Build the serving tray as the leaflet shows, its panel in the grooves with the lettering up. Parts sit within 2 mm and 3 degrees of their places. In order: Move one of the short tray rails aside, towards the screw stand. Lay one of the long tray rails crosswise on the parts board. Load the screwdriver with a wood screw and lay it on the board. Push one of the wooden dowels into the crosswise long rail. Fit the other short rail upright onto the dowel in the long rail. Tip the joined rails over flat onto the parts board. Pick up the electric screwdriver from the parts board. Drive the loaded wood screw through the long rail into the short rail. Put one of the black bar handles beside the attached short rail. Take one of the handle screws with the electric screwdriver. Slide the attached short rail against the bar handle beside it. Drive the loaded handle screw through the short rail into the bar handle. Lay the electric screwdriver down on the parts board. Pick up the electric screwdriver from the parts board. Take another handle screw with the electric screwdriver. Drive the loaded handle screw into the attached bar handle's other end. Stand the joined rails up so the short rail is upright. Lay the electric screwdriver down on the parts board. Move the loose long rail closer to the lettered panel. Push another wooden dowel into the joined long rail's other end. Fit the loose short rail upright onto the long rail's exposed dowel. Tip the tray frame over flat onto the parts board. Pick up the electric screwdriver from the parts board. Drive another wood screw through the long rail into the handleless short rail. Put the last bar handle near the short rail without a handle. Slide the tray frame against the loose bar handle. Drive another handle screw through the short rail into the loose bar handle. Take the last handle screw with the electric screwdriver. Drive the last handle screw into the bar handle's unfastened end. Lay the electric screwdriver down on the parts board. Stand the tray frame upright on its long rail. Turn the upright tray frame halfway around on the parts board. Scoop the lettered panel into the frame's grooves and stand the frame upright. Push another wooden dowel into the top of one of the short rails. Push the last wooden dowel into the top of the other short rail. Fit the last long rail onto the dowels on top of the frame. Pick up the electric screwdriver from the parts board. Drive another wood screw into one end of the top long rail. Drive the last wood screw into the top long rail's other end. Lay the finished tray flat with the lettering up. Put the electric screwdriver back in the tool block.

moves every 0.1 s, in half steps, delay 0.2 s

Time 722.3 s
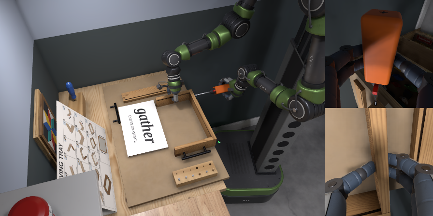C550 R502757487494598519472480594009t500488643i512514646m488514646e576681530 L570764506463568564516572432036t500528645i512475646m488475645e619683408

L488498496
L500498500
hold
L503500501
hold
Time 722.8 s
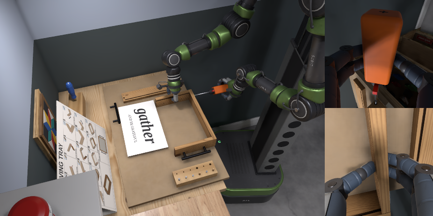C550 R502757487494598519472480594009t500488643i512514646m488514646e576681530 L569764506463568564516572432036t500528645i512475646m488475645e619683409

hold
Lt500462480
R505516502
hold
hold
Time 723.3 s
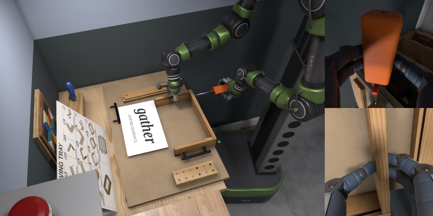C550 R502757487494598519472480594009t500488643i512514646m488514646e576681530 L569764506463568564516572432036t500527645i512474646m488475645e619683409

L497498499
L492498496
L486498496
L483498495
hold
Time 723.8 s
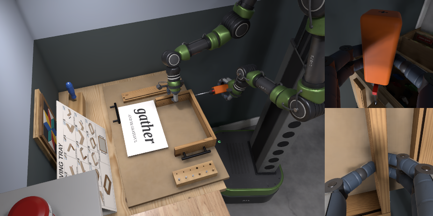C550 R502757487494598519472480594009t500488643i512514646m488514646e576681530 L569764506464568564516572432036t500527645i512474646m488474645e620683409

L489498498
R510518503
L489500498
R510520503 L487500498
hold
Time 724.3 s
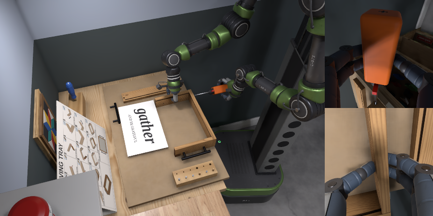C550 R502757487493598518472481594009t500488643i512514646m488514646e576681530 L568764506464568564516572432036t500527645i512474646m488474645e620683409

hold
hold
L487498498
hold
L486498496
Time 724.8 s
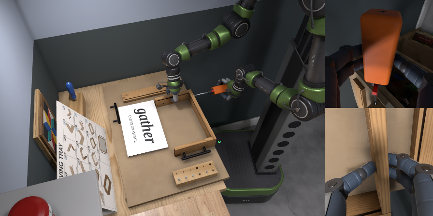C550 R502757487493598518472480594009t500489643i512514646m488514646e576681530 L568764506464568564516572432036t500527645i512474646m488474645e620683409

hold
hold
hold
L489498498
L487498498
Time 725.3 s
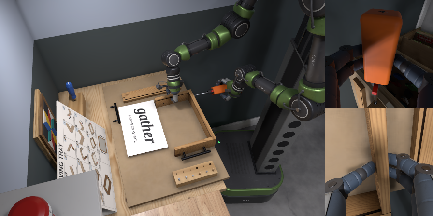C550 R502757487493598518472480594009t500489643i512514646m488514646e576681530 L567764505464568564516572433036t500527645i512474646m488474645e620683409

hold
hold
hold
L487498498
hold
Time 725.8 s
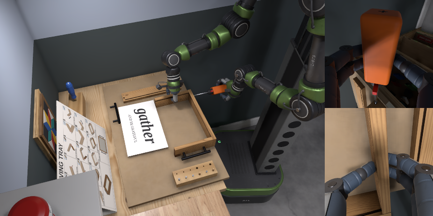C550 R501757487493598518472481594009t500489643i512514646m488514646e576681530 L567764505464568564516572433036t500527645i512474646m488474645e621683409

hold
L487498498
hold
hold
L486500496
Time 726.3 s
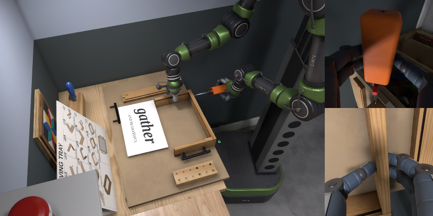C550 R501757487493598518472481594009t500489643i512514646m488514646e576681530 L567764505464568564516572433036t500527645i512474646m488474645e621683410

hold
hold
hold
L487498498
hold
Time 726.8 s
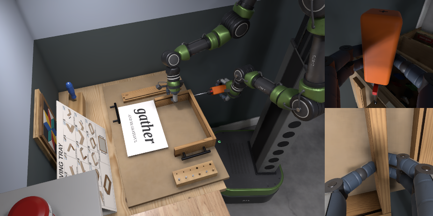C550 R501757487493598518472481594009t500489643i512514646m488514646e575681530 L566764505464568564516572433036t500527645i512474646m488474645e621683410

hold
L487498498
hold
hold
L487498498
